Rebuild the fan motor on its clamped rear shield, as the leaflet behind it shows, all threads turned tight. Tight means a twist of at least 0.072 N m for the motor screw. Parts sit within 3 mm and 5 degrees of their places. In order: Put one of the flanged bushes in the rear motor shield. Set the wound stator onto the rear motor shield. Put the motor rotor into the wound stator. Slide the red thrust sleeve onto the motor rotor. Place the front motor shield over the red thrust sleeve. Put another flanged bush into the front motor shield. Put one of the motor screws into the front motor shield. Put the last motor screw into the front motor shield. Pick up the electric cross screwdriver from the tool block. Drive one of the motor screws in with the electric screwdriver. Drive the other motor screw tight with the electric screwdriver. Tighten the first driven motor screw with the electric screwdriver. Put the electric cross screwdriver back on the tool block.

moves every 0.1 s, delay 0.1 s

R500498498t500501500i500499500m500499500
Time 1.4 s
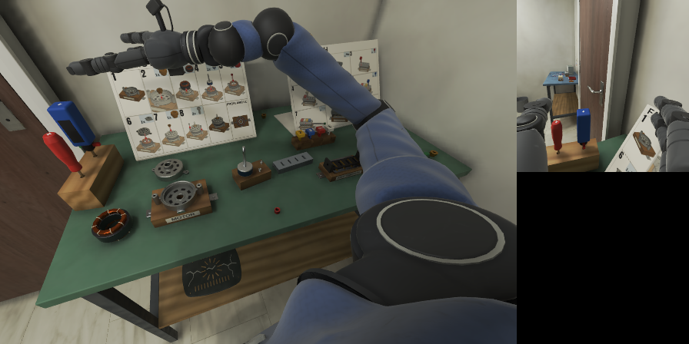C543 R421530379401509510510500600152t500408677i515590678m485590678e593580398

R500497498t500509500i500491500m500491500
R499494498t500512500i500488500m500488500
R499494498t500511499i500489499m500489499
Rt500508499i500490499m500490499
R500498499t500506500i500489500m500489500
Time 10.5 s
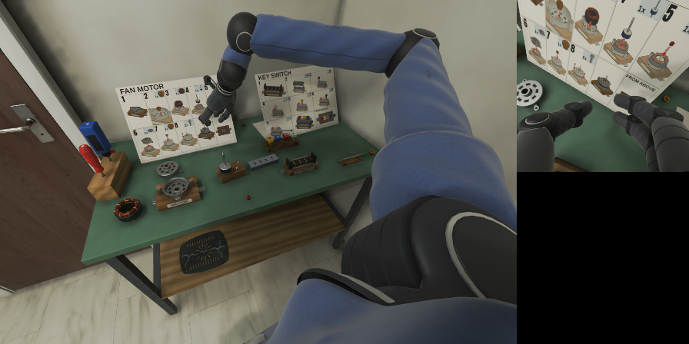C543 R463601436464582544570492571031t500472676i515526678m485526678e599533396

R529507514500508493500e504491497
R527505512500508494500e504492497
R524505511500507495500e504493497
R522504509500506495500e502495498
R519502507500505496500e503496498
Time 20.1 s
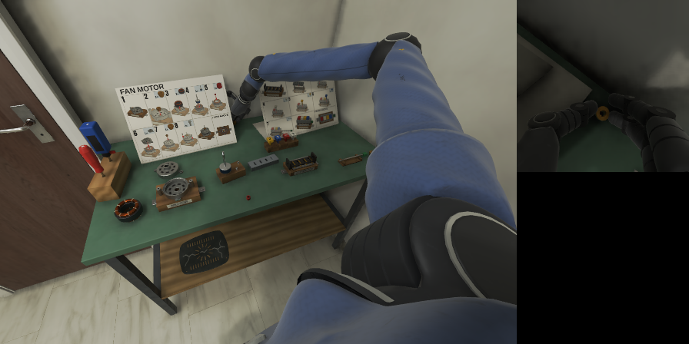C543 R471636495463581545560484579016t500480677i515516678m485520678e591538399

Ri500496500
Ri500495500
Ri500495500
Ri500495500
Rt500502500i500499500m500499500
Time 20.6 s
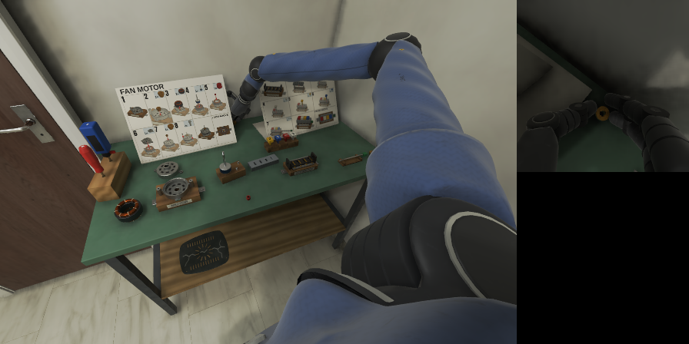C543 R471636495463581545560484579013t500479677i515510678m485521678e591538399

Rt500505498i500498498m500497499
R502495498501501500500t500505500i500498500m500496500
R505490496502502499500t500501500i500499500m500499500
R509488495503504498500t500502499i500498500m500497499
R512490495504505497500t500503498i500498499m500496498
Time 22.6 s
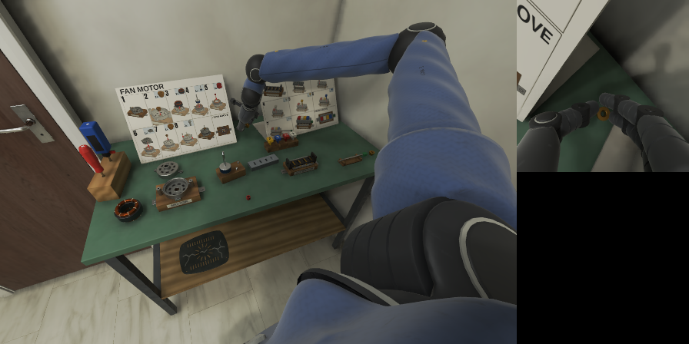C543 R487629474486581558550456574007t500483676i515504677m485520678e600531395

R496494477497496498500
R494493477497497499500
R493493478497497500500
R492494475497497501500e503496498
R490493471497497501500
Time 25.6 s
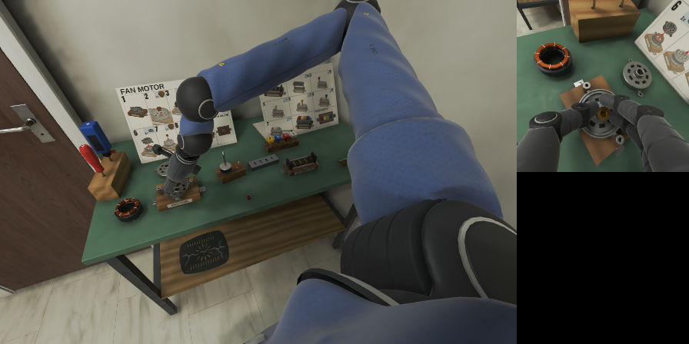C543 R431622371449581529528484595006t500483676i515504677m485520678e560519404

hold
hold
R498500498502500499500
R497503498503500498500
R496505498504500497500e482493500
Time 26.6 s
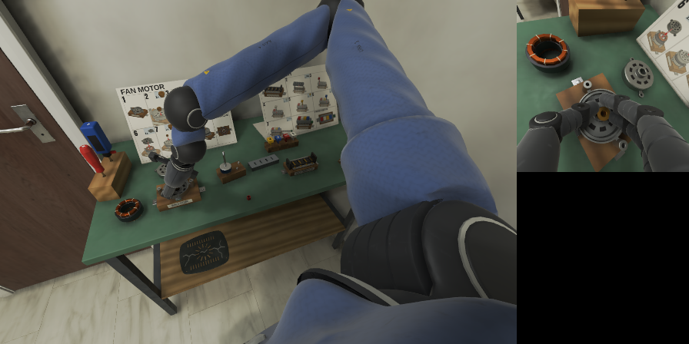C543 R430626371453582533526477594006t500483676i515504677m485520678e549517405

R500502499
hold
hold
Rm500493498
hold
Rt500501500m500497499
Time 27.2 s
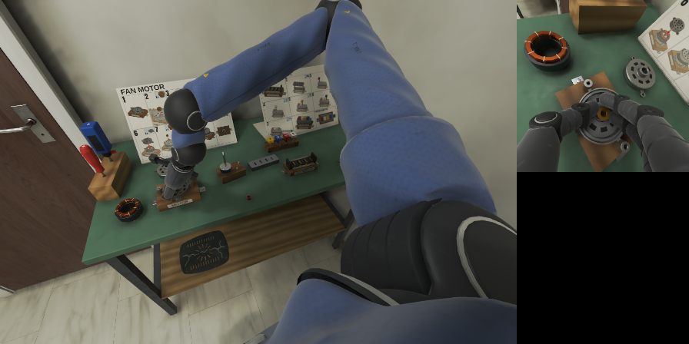C543 R430627371453582533526477594006t500483676i515504677m485520678e549518405

Rt500501500m500501500
Rt500498500i500502500m500502500
Rt500497500i500503500m500502500
Rt500495500i500505500m500503500
Rt500492501i500511501m500505500
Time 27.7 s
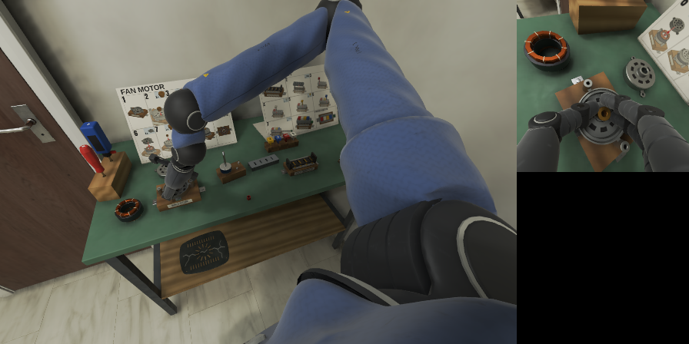C543 R430627371453582533526477594010t500482676i515506677m485523678e549518405

Rt500491501i500515501m500503500
Rt500491501i500513501m500499499
Rt500491502m500496500
Rt500490502
R500495497t500490502m500498500
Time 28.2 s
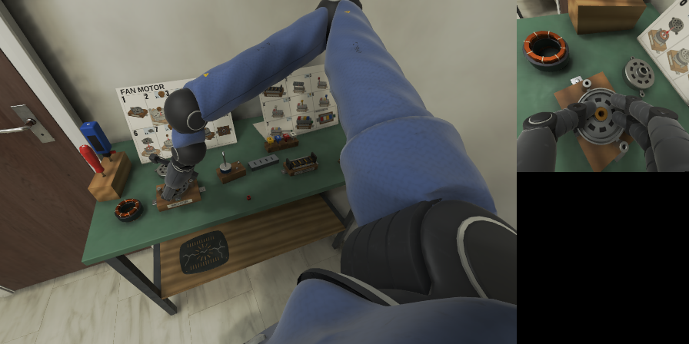C543 R430627372453582534526477594022t500478675i515521678m485524678e549518405

R500487497t500489502
R499482497t500490502
R499482497t500494502
R500486498t500505500
R500492499t500508499
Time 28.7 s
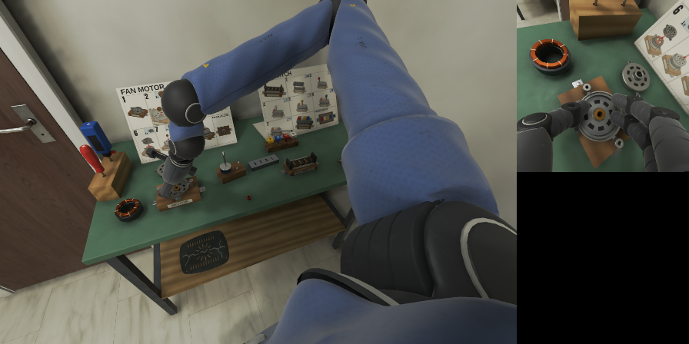C543 R430621371453582533526477594033t500467677i515522678m485522678e551514404

Rt500508499
hold
hold
hold
R493494495499500499500t500496500i500505500m500504500
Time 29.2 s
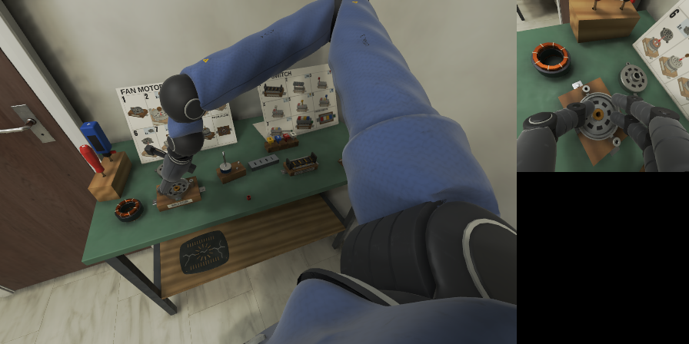C543 R430620371453582533526477594024t500476677i515522678m485522678e551513403

R486488490498500498500t500487500i500513500m500513500e486488497
R476483485496499497500t500480500i500520500m500520500e477481494
R470482482494499496500t500475500i500525500m500525500e472483494
R466485480491498494500t500474500i500527500m500526500
R464492478489498492500t500481500i500520500m500520500
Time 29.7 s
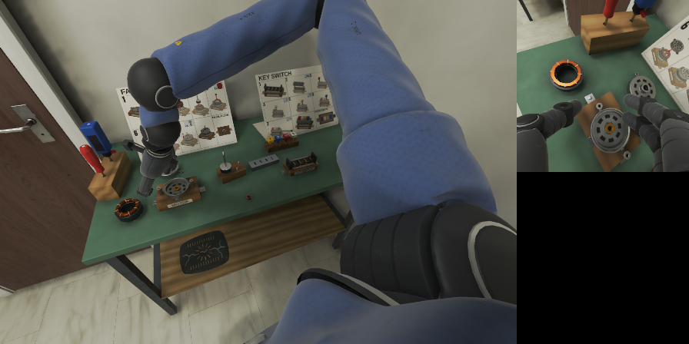C543 R418613364458587525523484596080t500447677i515550678m485550679e537505401

R463500478489498492500
R464507479490497493500e462505497
R467513481491498495500
R472517483493499496500
R482518488496499497500
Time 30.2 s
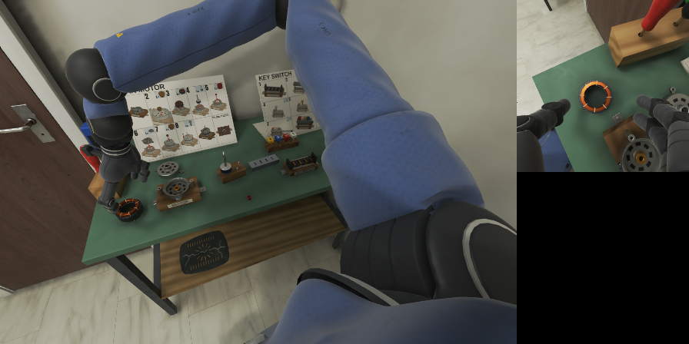C543 R400618354469595507519499598101t500437677i515561678m485561678e516507399

R491514493
R497508497
hold
hold
R500498498
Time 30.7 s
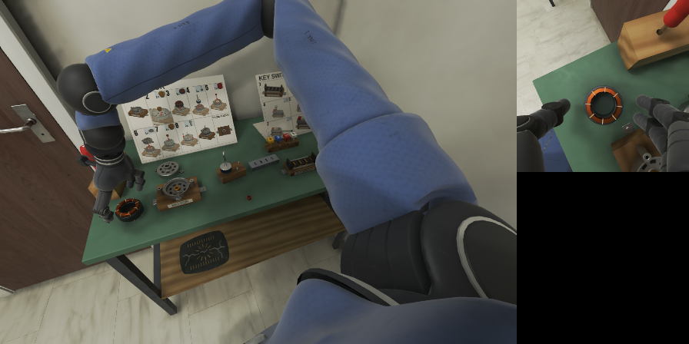C543 R398623352470595506518500598101t500437677i515561678m485561678e512510399

R500500498
R499507499
R499514500
R499519500
R500520500
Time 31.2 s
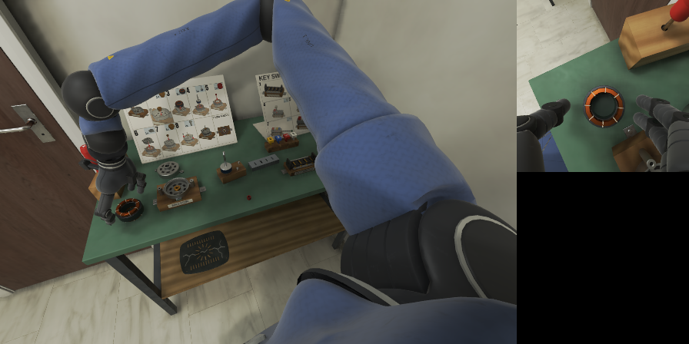C543 R397628353470595506518500598101t500437677i515561678m485561678e511514400

R500517499500499501500
R500512499e502509503
R501506499500500500500
R500500498
hold
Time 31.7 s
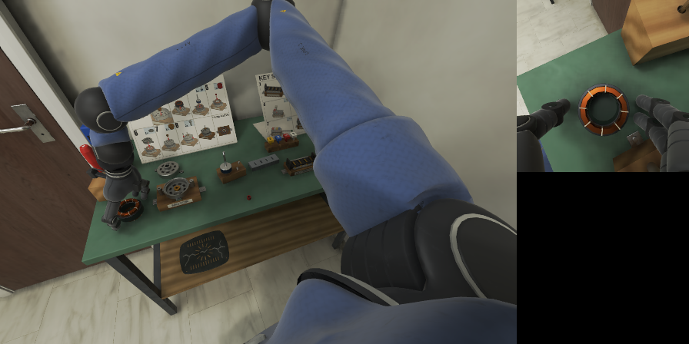C543 R397634353469595506518500598101t500437677i515561678m485561678e510517400

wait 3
R500499499
hold
hold
Rt500507500i500495500m500496500
hold
Ri500495500m500496500
Rt500501500i500495500m500496500
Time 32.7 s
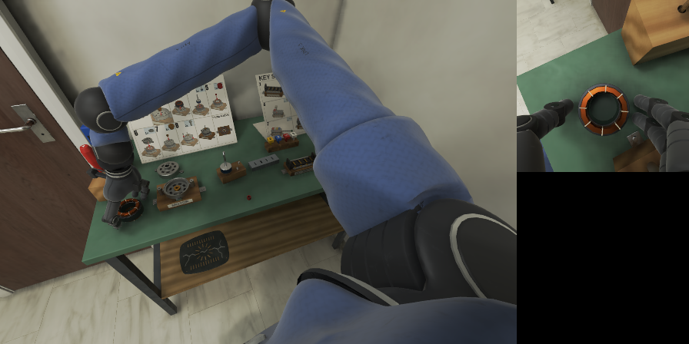C543 R397634353469595506518500598091t500443677i515557678m485558678e510517400

Ri500495500m500496500
Rt500501500i500495500m500496500
Rt500502500i500495500m500495500
Rt500503500i500495500m500495500
Rt500504500i500495500m500495500
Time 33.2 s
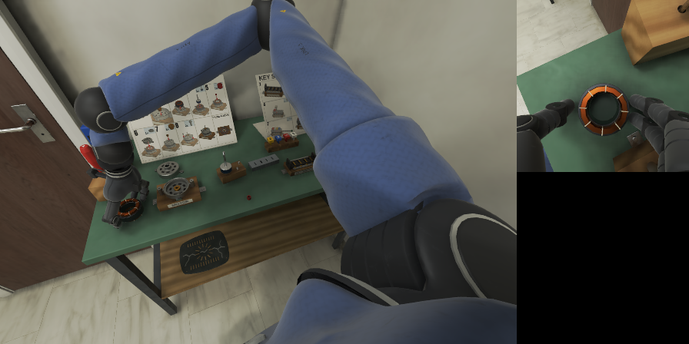C543 R397634353469595506518500598083t500445677i515550678m485551678e510517400

Rt500504500i500495500m500495500
Rt500504500i500495500m500495500
Rt500505500i500500499m500495500
Rt500505500i500501500m500499500
Rt500505500i500501500
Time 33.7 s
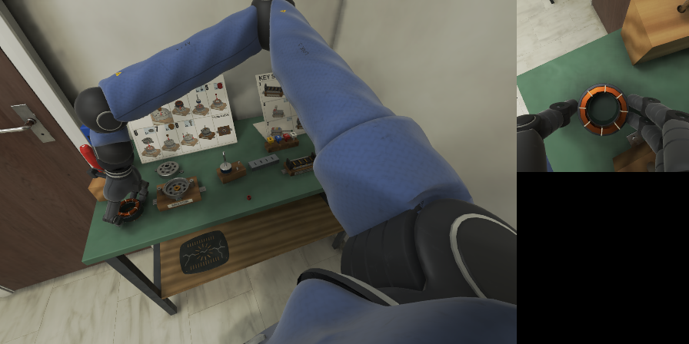C543 R397634353469595506518500598073t500452677i515548678m485547678e510517400

Rt500503499i500497500m500496499
Rt500510498i500490499m500489498
Rt500518497i500484498m500483498
Rt500520497i500484498m500483498
R500494499t500521496i500483498m500482497
R500487499
R503477500
R508469503500502500500
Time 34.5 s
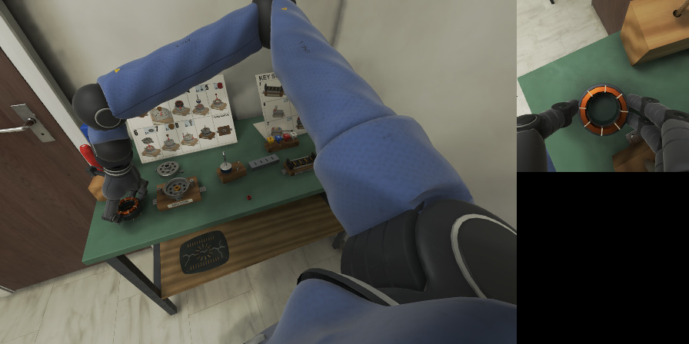C543 R398630353469595506518500598069t500453676i515545678m485545678e512514400

R514461507500503500500
R519455510500504500500
R525457513500506500500e536477498
R532465516500508499500e540481499
R538477520500508499500e545492502
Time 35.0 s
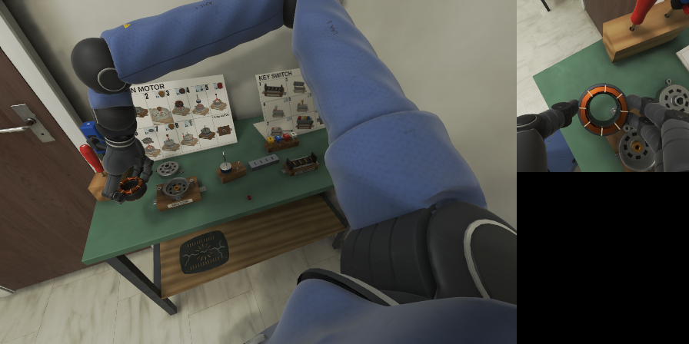C543 R410610359470595508527500596069t500453676i515545678m485545678e528503399

R542492523500507500500e550503505
R542506523500506500500e548511506
R537514520500505499500e540515506
R527516513500503499500e528516505
R516515508501502500500e518515504
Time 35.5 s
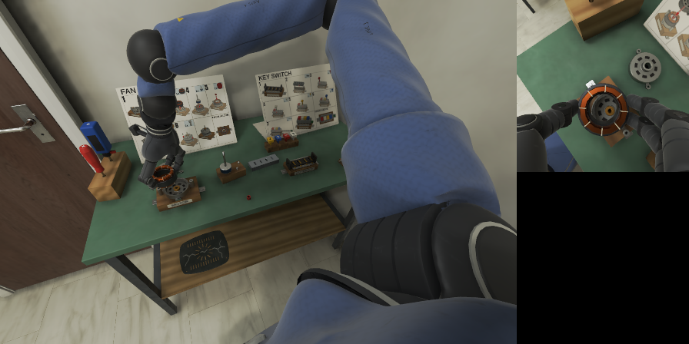C543 R429614370471595511536501593069t500453676i515545678m485545678e550508401

R509512503e508511502
R504509500e504509502
R501504499e501506501
Re501502500
hold
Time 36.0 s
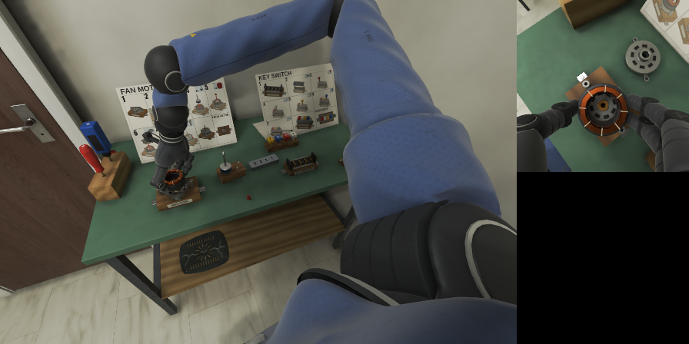C543 R431619372471595512537500593069t500453676i515545678m485545678e551511402

hold
hold
R500502499
R500507499
R500509499
R500507498
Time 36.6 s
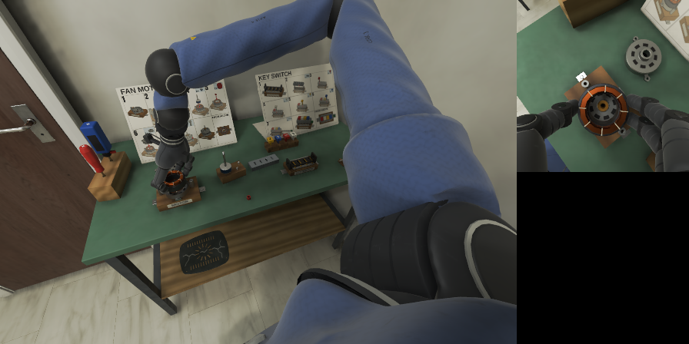C543 R431622372471595512537500593069t500453676i515545678m485545678e551512403

R500505498
R500504498
hold
hold
hold
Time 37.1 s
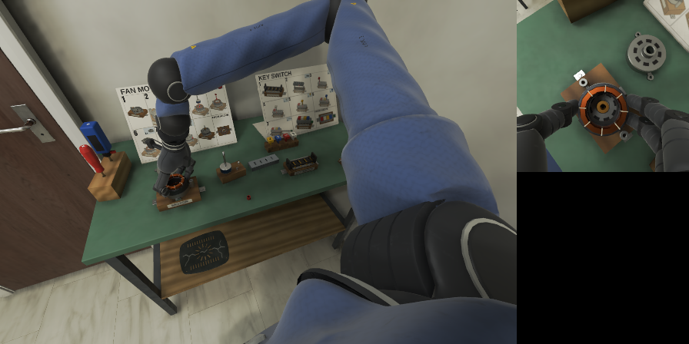C543 R431624372471595512537500593069t500453676i515545678m485545678e550514403

R500501498t500516497i500488498m500487498
Rt500505500i500496500m500495500
R500500498499500500500t500499500i500501500m500501500
Rt500498500i500502500m500502500
Rt500497500i500503500m500503500
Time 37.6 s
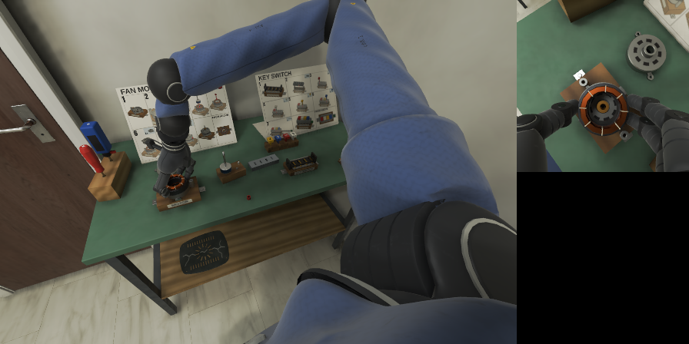C543 R431625372471595512537499593072t500452677i515547678m485547678e550514404

Rt500496500i500503500m500503500
Rt500490500i500511500m500511501
Ri500509500m500512501
Rm500508500
Rm500501500
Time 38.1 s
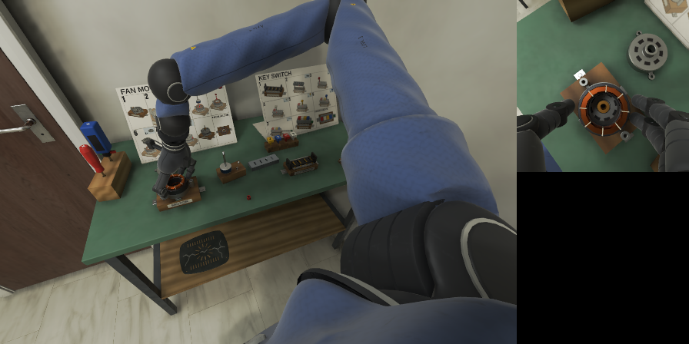C543 R431625372471595511537500593093t500442677i515557678m485559679e550514404

R500497499
R500490499m500498500
R500483499
R501478499
R503477499500501500500
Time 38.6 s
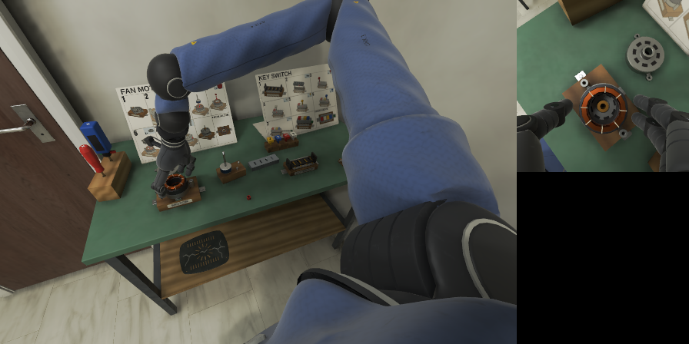C543 R432621372471595511537500593094t500441677i515557678m485558678e552512403

R513476500500505501500e521490495
R524476501499510502500e534493495
R533479502499514504500e544498494
R535483503499516505500e547503494
R533487502498518506500e544506493
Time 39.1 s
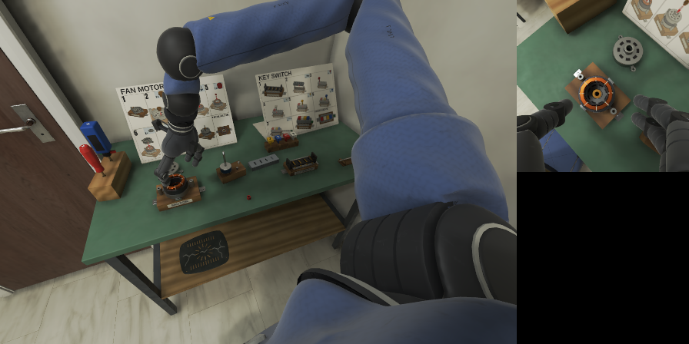C543 R443609373468594515552504586094t500441677i515557678m485558678e569508399

R528489501497518506500e539506493
R525490502497518505500
R524490503497518504500
R524490506496518504500
R524491510496517504500
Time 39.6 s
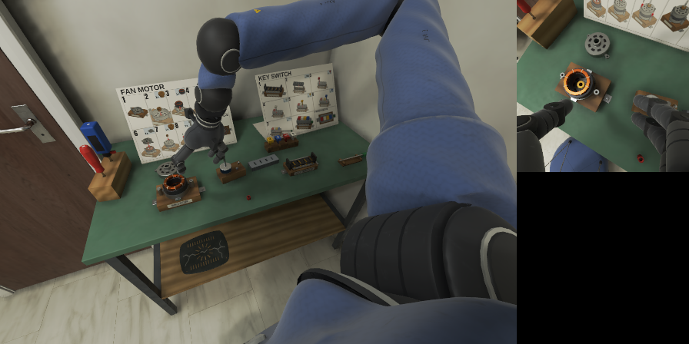C543 R457604375465591522576515563094t500441677i515557678m485558678e587511395

R523492517495518503500
R520494524495518503500e531511491
R517496531496516502500
R516499533497514502500
R511503525498509501500
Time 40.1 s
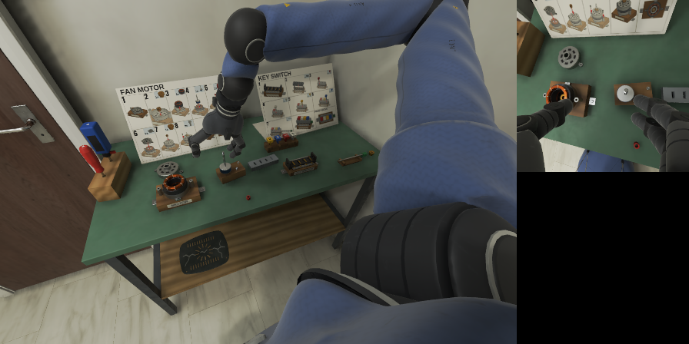C543 R468601388466591524590524535094t500441677i515557678m485558678e602517391

R505507513500505500500
R501505504501502500500
hold
hold
hold
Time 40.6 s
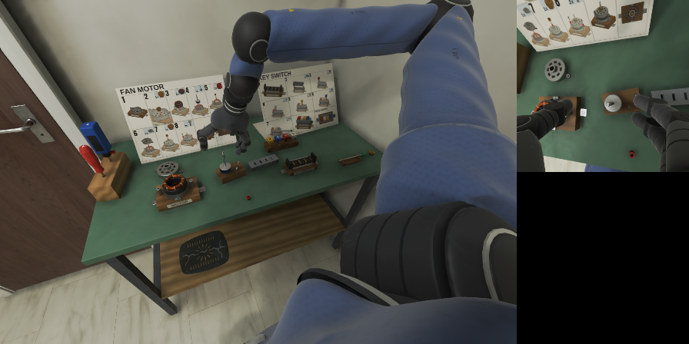C543 R471604394467591526592525529094t500441677i515557678m485558678e603519391

R500505498t500503500i500496500m500496500
R499513498t500511500i500489500m500488500
R499517498t500511500i500489500m500488500
R500517498501500500500t500511500i500488500m500488500e503508501
R501514498t500511500i500488500m500488500
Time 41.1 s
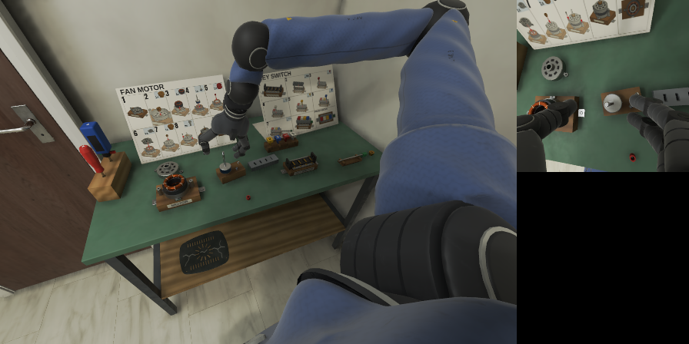C543 R471610393467591526592525529073t500451677i515548678m485547678e602522392

R500509498t500512500i500488500m500488500
R500504498t500512500i500487500m500488500
Rt500512500i500487500m500487500
R500499499i500492500m500493500
Rt500506499i500495499m500495499
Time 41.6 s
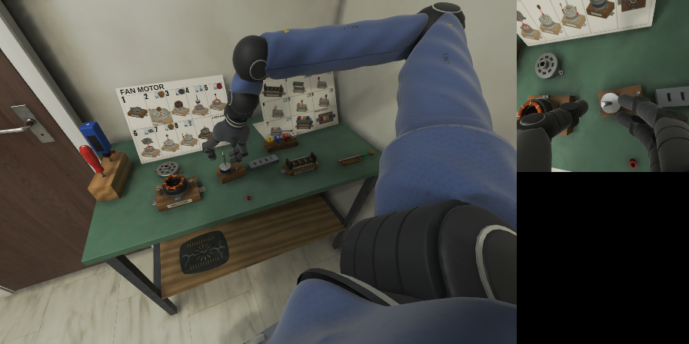C543 R471614393467591526592525529037t500469677i515529679m485529678e602523392

Rt500504500i500495500m500496500
Rt500505499i500495499m500496499
Rt500511496i500491497m500491497
Rt500504500i500495500m500495500
hold
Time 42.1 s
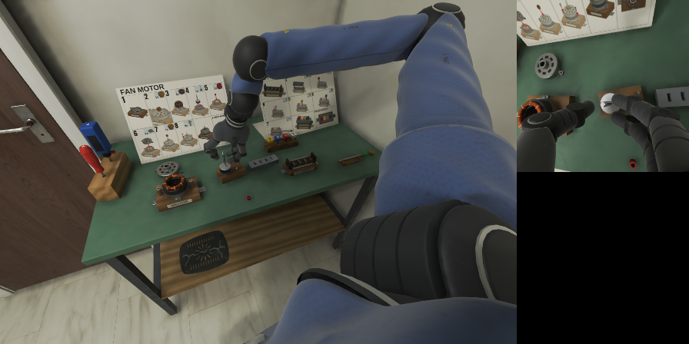C543 R471614393467591526592525529017t500480674i515520676m485520676e602523393

Rt500500502i500498501m500499501
Rt500503501i500496500m500496500
Rt500504500i500495500m500496500
Rt500504500m500496500
Rt500504500i500496500m500496500
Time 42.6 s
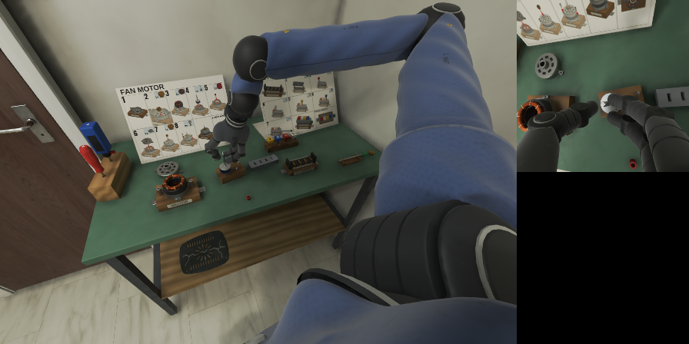C543 R471614393467591526592525529011t500482676i515515678m485516678e602523392

Rt500504500i500495500m500496500
Rt500504500i500495500m500496500
Rt500504500i500495500m500496500
Rt500504500i500500499m500496500
Rt500499500i500500499m500496500
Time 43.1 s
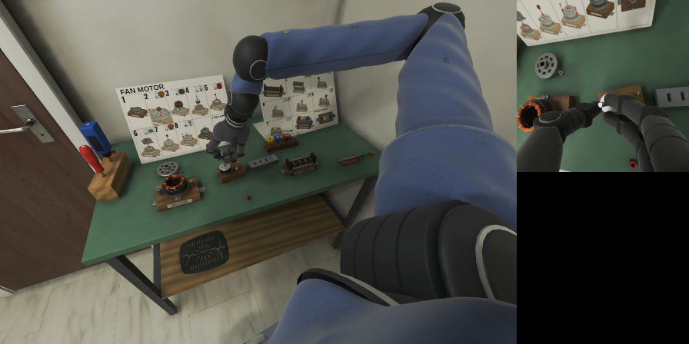C543 R471614393467591526592525529001t500488677i515511679m485511678e602523392

Rt500504498i500494498m500498499
Rt500512495i500487496m500493497
Rt500519491i500483493m500488494
Rt500519490i500482492m500489494
Rt500517491i500481491m500491495
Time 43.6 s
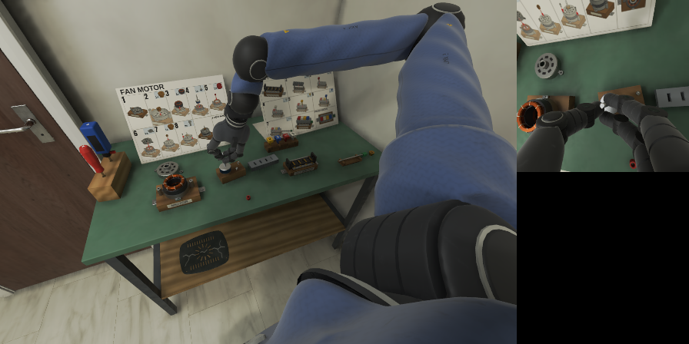C543 R471614393467591526592525529000t500492675i515510678m485503675e602523392

hold
R499496498
R499490498
R499483498
R499477497
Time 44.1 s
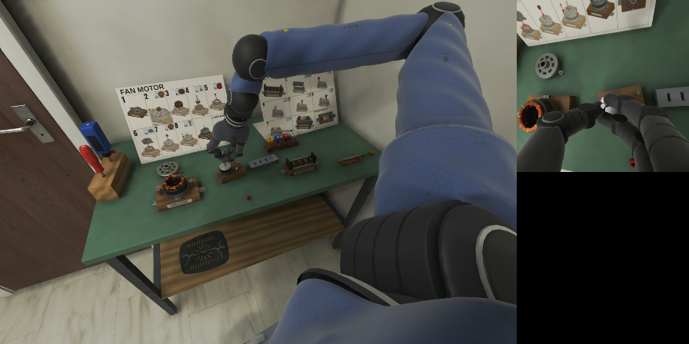C543 R471612393467591526592525529000t500492675i515510678m485503675e602522392

R496476493
R487479483501501500500e484482502
R477483472501503500500e467473506
R471484464501504499500
R469485461501505499500
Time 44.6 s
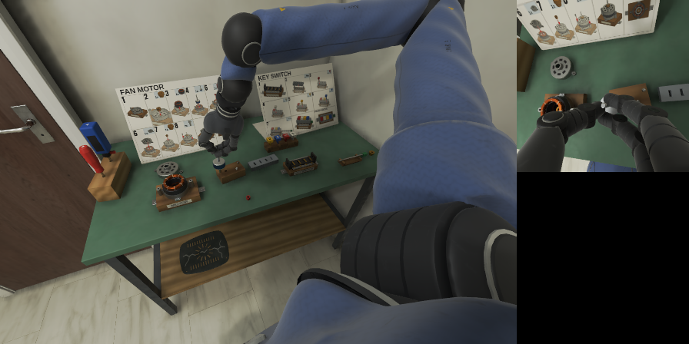C543 R464602385468590528593525527000t500492675i515510678m485503675e588509394

R469485461502506499500
R468486463502507499500e433462500
R463487471502507498500e431465497
R458490479501506498500i500480491e434471494
R457494492501504499500e447472488
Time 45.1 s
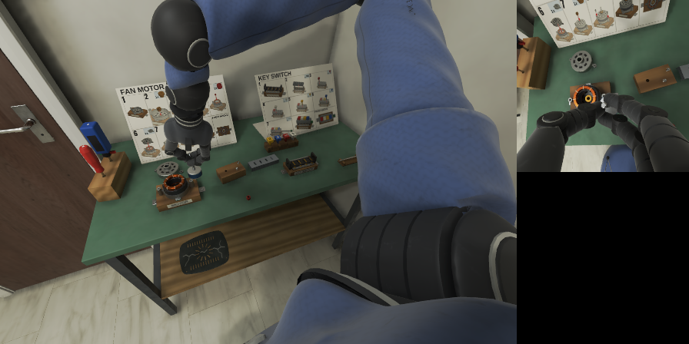C543 R446595368473590534596522516000t500492675i515510678m485503675e551490394

R462497502501503500500e463469483
R473501505e476475484
R484504503e486489492
R493506501
R498506500
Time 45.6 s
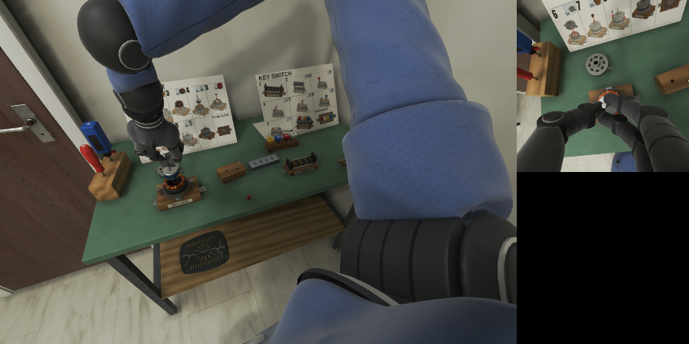C543 R431597369476590536597521513000t500492675i515510678m485503675e537479388

Rt500515492i500479490
R500499498501500500500
R500498498
R500498498
hold
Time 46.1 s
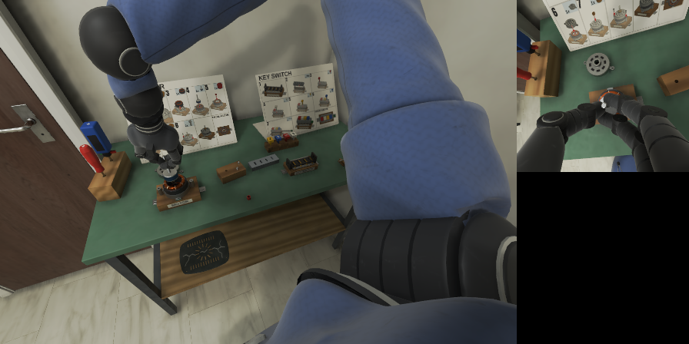C543 R431598369475590537597521513000t500492675i515510678m485503675e536480388

hold
R501503499
R502507500
R502509501
R502508501
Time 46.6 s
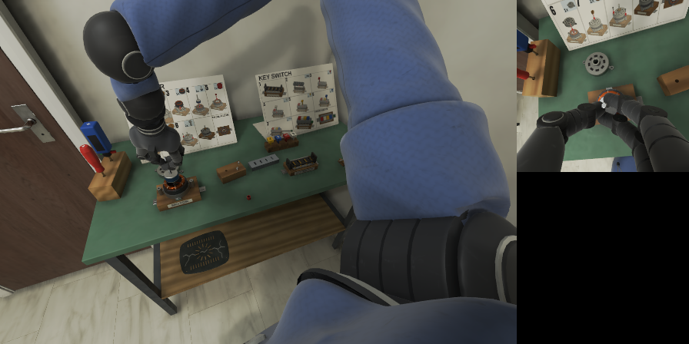C543 R431601370475590537597521513000t500492675i515510678m485503675e536482390

R501506499
R500504498
R500503498
R500503498
hold
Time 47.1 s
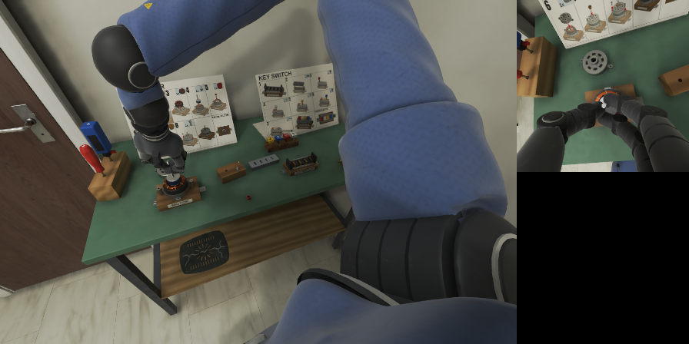C543 R432605370475590537597521513000t500492675i515510678m485503675e535484391

Rt500515493
R500498499
hold
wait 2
R499502498
R498507497
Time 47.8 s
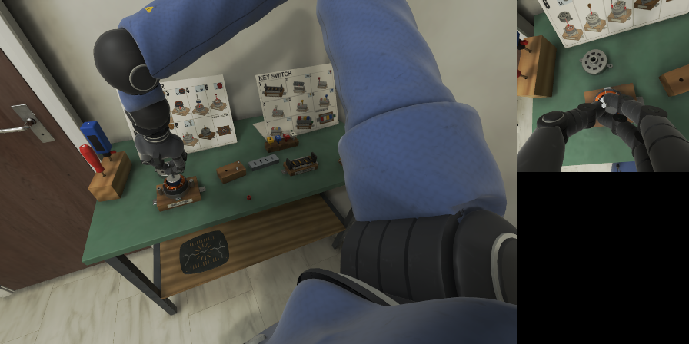C543 R432605370475590537597521513000t500492675i515510678m485503675e534485391

R497509498t500514493i500478489
R498507498
R499506498
R500505498e499505502
R500502498e501503501
